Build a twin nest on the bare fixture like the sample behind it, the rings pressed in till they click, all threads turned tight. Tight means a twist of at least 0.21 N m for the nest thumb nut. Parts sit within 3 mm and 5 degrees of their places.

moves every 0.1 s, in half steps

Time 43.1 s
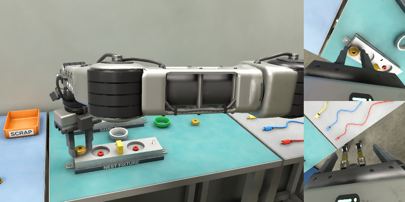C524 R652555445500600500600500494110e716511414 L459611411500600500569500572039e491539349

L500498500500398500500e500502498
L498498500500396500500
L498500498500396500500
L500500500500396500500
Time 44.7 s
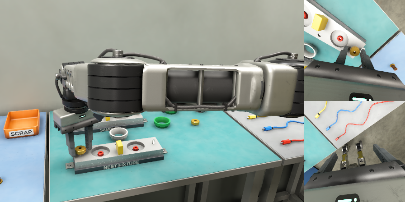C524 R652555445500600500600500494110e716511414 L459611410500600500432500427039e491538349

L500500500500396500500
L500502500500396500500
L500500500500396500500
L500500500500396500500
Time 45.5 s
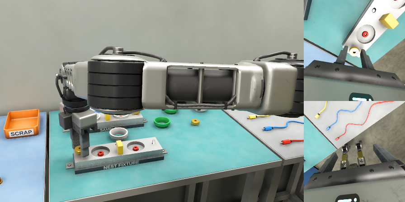C524 R652555445500600500600500494110e716511414 L459611410500600500574500433039e491536349

L500500500502396500500
L500500500500404500500
L500500500500440500500
L500500500500478500500
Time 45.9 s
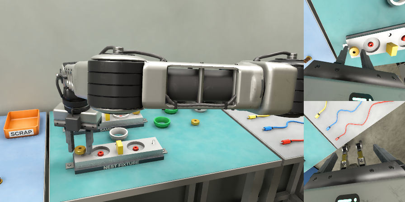C524 R652555445500600500600500494110e716511414 L459611410499600500600501491039e491536349

hold
L500500500500500500478
hold
hold
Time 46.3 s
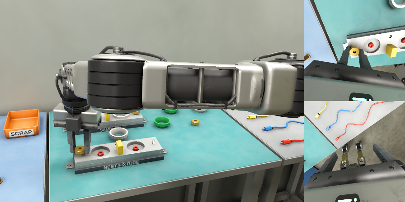C524 R652555445500600500600500494110e716511414 L459611410499600500600501493028e491536349

hold
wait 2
L502500500500548500500
L502500500500594500500
L502500500500608500500e501506496
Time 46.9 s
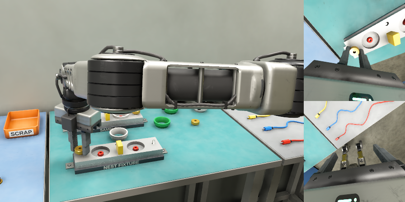C524 R652555445500600500600500494110e716511414 L459611410499600500587501451028e491536349

L502500500500610500500
L502500500500612500500
L502500500500612500500
L502500500500610500500
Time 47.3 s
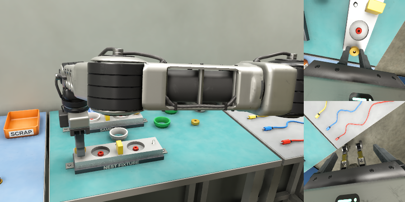C524 R652555445500600500600500494110e716511414 L459611410500600501522500403028e491537349

L502500500500610500500e500506498
L502500500500612500500
L502500500500612500500
L502500500500610500500
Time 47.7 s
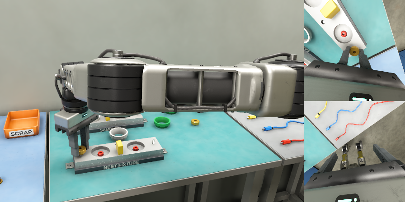C524 R652555445500600500600500494110e716512414 L459611410500600500443500418028e491537349

L502500500500610500500
L502500500500612500500e501506496
L502500500500612500500
L502500500500610500500
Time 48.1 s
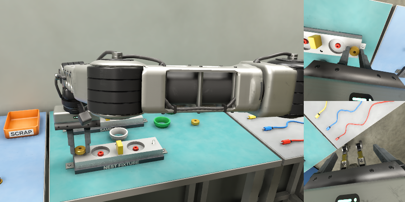C524 R652555445500600500600500494110e716511414 L459611410500600500401500487028e491538349

L502500500500610500500
L502500500500610500500
L502500500500612500500e501506496
L502500500500612500500
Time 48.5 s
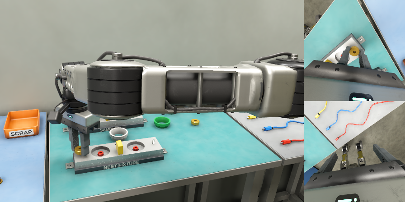C524 R652555445500600500600500494110e716511414 L459611410500600499423501564028e491538349

L500500500500610500500
L500500500500610500500
L500500500500612500500
L500500500500610500500e501506496
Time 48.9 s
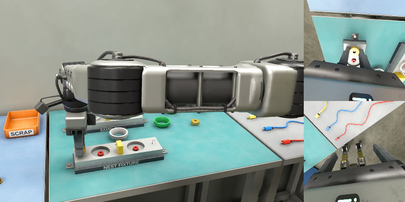C524 R652555445500600500600500494110e716511414 L459611410500600499496501600028e491538349

L500500500500610500500
L500500500500610500500
L500500500500604500500
L500500500500576500500
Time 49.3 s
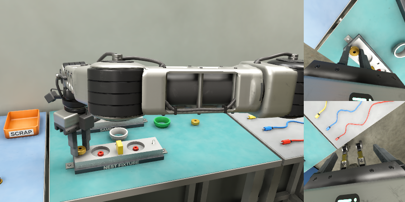C524 R652555445500600500600500494110e716511414 L459611410500600499567501574028e491539349

L500500500500542500511
L500500500500518500500
hold
hold
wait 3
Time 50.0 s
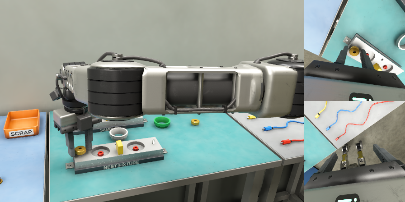C524 R652555445500600500600500494110e716511414 L459611410499600500576501565039e491538349

L500500500500458500500e501506496
L500500500500414500500
L500500500500396500500
L502500500500396500500
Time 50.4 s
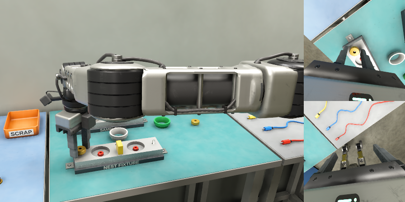C524 R652555445500600500600500494110e716511414 L459611410500600499534501594039e491539349

L502500500500396500500
L500500500500396500500e500504498
L500500500500396500500
L500500500500396500500
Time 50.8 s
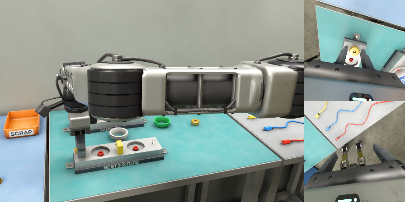C524 R652555445500600500600500494110e716511414 L459611410500600499458501591039e491539349

L500500500500396500500
L500500500500396500500
L500500500500396500500e500502498
L500500500500396500500
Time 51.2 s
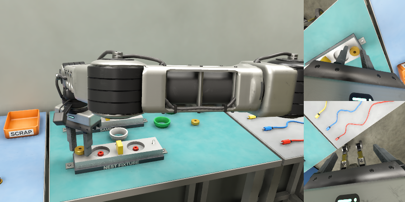C524 R652555445500600500600500494110e716511414 L459611410500600499406500534039e491538349

L500500500500396500500
L500500500500396500500
L500500500500396500500
L500500500502396500500e501500496
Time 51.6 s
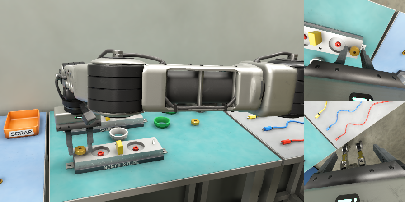C524 R652555445500600500600500494110e716511414 L459611410500600500410500457039e491537349

L500500500500396500500
L500500500500396500500
L500500502500396500500e500500500
L500500500500396500500
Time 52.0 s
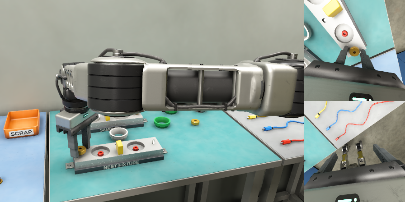C524 R652555445500600500600500494110e716511414 L459611410500600500466500406039e491537349

L500500500500396500500
L500500500500398500500
L500500500502398500500e501502496
L500500500502396500500
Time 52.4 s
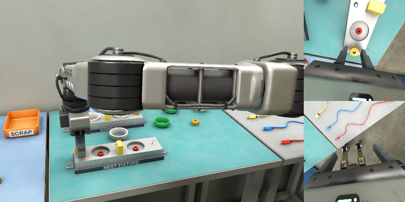C524 R652555445500600500600500494110e716511414 L459611410500600500542500409039e491537349

L500500500500396500500
L500500500500396500500
L500500500500396500500
L500500500500402500500e500502500
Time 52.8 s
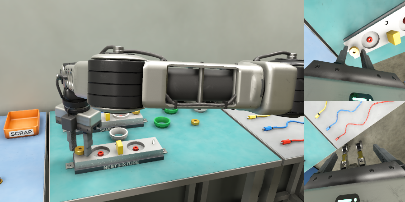C524 R652555445500600500600500494110e716511414 L459611410499600500594501466039e491536349

L500500500500440500500
L500500500500480500500
hold
L500500500500500500478
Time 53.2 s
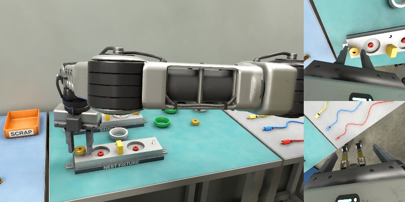C524 R652555445500600500600500494110e716511414 L459611410499600500600501493039e491536349

hold
hold
hold
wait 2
L500500500500546500500
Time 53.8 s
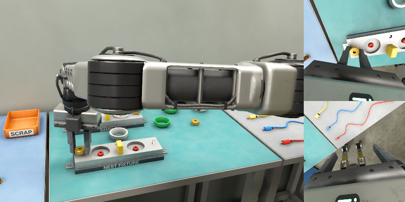C524 R652555445500600500600500494110e716511414 L459611410499600500600501493029e491536349

L500500500500592500500
L500500500500608500500
L500500500500610500500
L500500500500610500500e501506496
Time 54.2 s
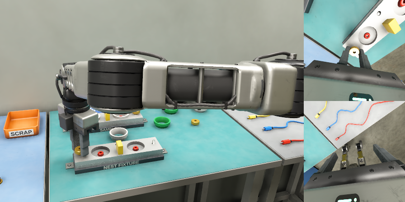C524 R652555445500600500600500494110e716511414 L459611410499600500568501426029e491536349

L500500500500610500500
L500500500500610500500
L500500500500610500500
L500500500500610500500e500504498
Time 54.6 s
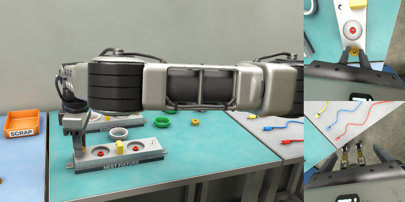C524 R652555445500600500600500494110e716511414 L459611410500600501491501400029e491537349

L502500500500610500500
L502500500500610500500
L502500500500610500500
L500500500500610500500e500506498
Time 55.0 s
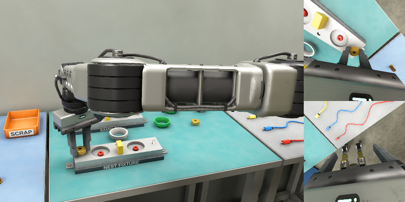C524 R652555445500600500600500494110e716511414 L459611410500600500421501439029e491537349

L500500500500610500500
L502500500500610500500
L502500500500610500500
L502500500500610500500e501506496
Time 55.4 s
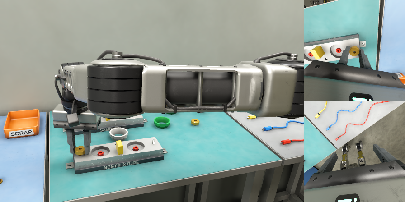C524 R652555445500600500600500494110e716511414 L459611410501600500402501517029e491538349

L502500500500610500500
L502500500500610500500
L502500500500610500500
L502500500500610500500
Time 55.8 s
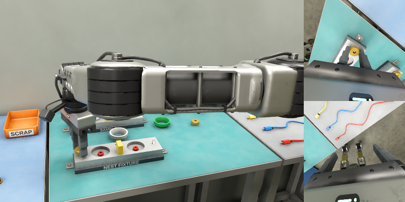C524 R652555445500600500600500494110e716511414 L459611410500600499446501584029e491538349

L502500500502610500500e501506494
L502500500502610500500
L502500500500610500500
L502500500500610500500
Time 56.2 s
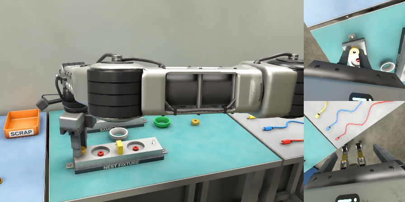C524 R652555445500600500600500494110e716511414 L459611410500600499526501597029e491539349

L502500500500606500500
L502500500500576500500
L502500500500542500510
L502500500500520500500
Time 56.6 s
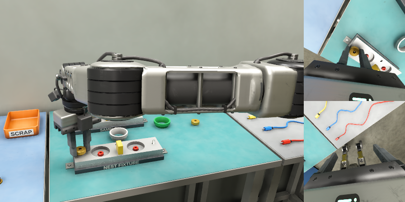C524 R652555445500600500600500494110e716511414 L459611410500600499574501567039e491539349

L500500500
hold
hold
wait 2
L500500500500456500500e501508494
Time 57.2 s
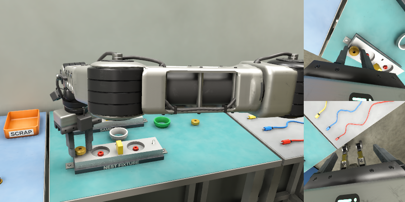C524 R652555445500600500600500494110e716511414 L459611410500600499576501564039e491538349

L500500500500412500500
L500500500500396500500
L500500500500396500500
L500500500500396500500
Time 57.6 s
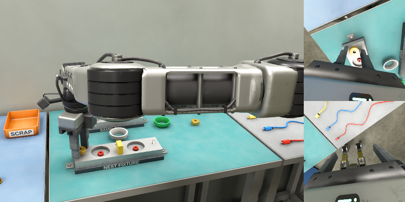C524 R652555445500600500600500494110e716511414 L459611410500600499515501599039e491539349

L500500500500396500500
L500500500500396500500e500504498
L500500500500396500500
L500500500500396500500
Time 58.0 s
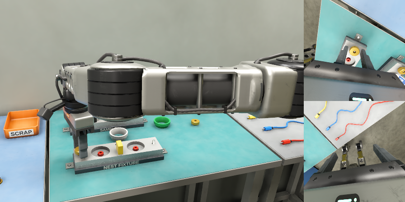C524 R652555445500600500600500494110e716511414 L459611410500600499441501580039e491539349

L500500500500396500500
L500500500500396500500
L500500500500396500500e500500498
L500500500500396500500
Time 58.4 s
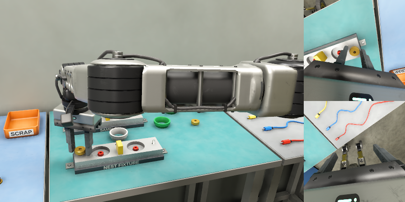C524 R652554445500600500600500494110e716511414 L459611410500600500401500515039e491538349

L500500500500396500500
L500500500500396500500
L502500500500396500500e500502498
L500500500500396500500
